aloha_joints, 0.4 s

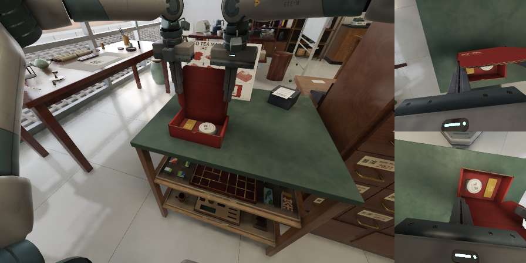R joints 125 7 -112 78 -58 82 69, 640 18 173, 9 -1 -100, 11 99 0, 2. L joints 127 32 -116 87 117 -84 41, 663 211 174, 10 -1 -100, -12 -99 0, 2. Torso joints 519. Base. Head 13 41. Camera 138 19 432, 74 17 -65, 22 -98 0
[2.212, 0.556, -2.022, 1.512, 2.040, -1.459, 0.707, 0.01, 2.181, 0.127, -1.947, 1.356, -1.005, 1.428, 1.199, 0.01, 0.519, 0.000, 0.000, 0.000, 0.220, 0.707]

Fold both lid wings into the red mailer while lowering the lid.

[2.304, 0.756, -2.086, 2.031, 1.646, -1.141, 1.163, 0.00, 2.358, 0.109, -2.080, 1.835, -1.340, 1.095, 1.750, 0.00, 0.518, 0.000, 0.000, 0.000, 0.222, 0.708]
